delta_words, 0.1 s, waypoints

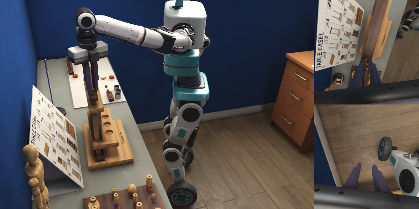R 190 1261 1943, 0 100 0, -4 0 -100, 36. L -224 559 976, 0 100 0, 78 0 63, 14. Base. Camera 1728, 1 54 84, 100 -3 0

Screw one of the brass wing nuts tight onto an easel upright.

R right 0 L down 1 cw 33 close 14 B500500500
